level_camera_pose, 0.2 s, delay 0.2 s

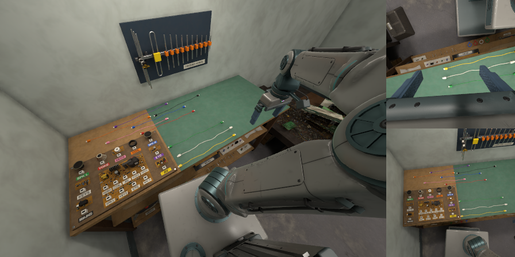R 303 398 377, 0 100 0, -93 0 -37, 110. Base. Camera 746, 0 78 62, 100 0 0
R576599344500600500407500463110 B500500500

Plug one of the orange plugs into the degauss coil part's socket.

B534502587
